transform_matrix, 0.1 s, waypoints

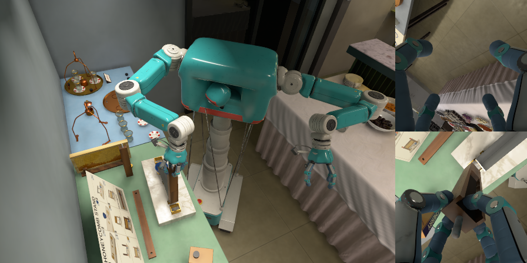R 516 -104 349, 15 -11 -98, -62 76 -18, 30, tips 0 -20 122, 12 0 123, 0 23 122, -13 0 122. L 418 431 382, 53 22 -82, -64 -54 -55, 82, tips 0 48 123, 48 0 123, 0 -47 123, -48 0 123. Base. Camera 1057 110 1160, -68 -16 -71, -27 96 4
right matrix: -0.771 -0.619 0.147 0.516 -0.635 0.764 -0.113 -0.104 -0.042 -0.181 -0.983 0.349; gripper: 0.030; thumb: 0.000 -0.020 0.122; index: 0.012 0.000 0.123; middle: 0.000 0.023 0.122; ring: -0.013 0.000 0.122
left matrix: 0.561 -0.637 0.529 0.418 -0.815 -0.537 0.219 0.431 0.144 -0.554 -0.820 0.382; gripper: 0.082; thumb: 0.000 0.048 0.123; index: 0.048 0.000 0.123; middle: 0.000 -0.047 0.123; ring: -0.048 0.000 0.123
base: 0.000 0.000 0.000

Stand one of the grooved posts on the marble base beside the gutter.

right matrix: -0.787 -0.600 0.146 0.518 -0.616 0.780 -0.115 -0.095 -0.045 -0.181 -0.982 0.317; gripper: 0.015; thumb: 0.000 0.009 0.102; index: -0.027 0.000 0.086; middle: 0.000 -0.017 0.092; ring: 0.025 0.000 0.086
left matrix: 0.554 -0.642 0.530 0.418 -0.820 -0.531 0.214 0.430 0.144 -0.554 -0.820 0.383; index: 0.049 0.000 0.123; middle: 0.000 -0.048 0.123
